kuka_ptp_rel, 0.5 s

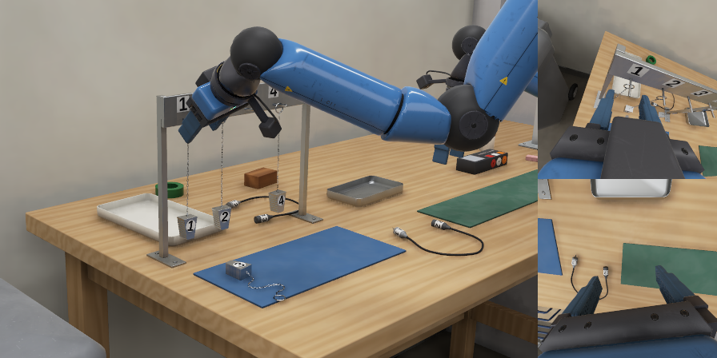R joints -27 10 102 4 -106 -168, 454 -4 131, 6 11 -99, 29 -95 -9, 94. L joints 49 22 91 42 -83 -35, 562 547 243, 76 -13 -64, 3 -97 24, 46. Torso joints 806. Camera -472 1335 542, 71 -65 -29, -67 -74 2

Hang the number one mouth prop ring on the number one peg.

R: PTP_REL {A1 0.04, A2 0.11, A3 -0.22, A4 0.02, A5 0.06, A6 -0.04}
L: PTP_REL {A1 7.31, A2 -6.99, A3 10.28, A4 3.16, A5 -7.00, A6 -2.56}
